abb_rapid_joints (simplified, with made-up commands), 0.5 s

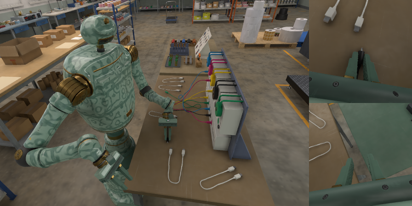R joints -28 48 26 139 64 -82 46, 369 -397 1022, 67 0 -75, 1 -100 1, 32. L joints 12 13 -33 105 64 -83 -12, 394 5 876, 21 -63 -75, -94 -33 1, 13. Torso joints 408. Base. Camera 653 -685 1674, -35 73 -58, 92 40 -5
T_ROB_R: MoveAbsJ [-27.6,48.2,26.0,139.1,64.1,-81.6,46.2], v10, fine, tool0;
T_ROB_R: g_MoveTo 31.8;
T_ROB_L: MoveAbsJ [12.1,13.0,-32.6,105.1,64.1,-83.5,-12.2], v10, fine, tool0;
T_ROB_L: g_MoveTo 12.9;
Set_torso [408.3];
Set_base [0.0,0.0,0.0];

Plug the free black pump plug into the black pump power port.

T_ROB_L: MoveAbsJ [11.9,13.3,-32.6,105.6,64.1,-83.6,-12.0], v10, fine, tool0;
T_ROB_L: g_MoveTo 0.0;
Set_base [0.1,0.1,0.0];
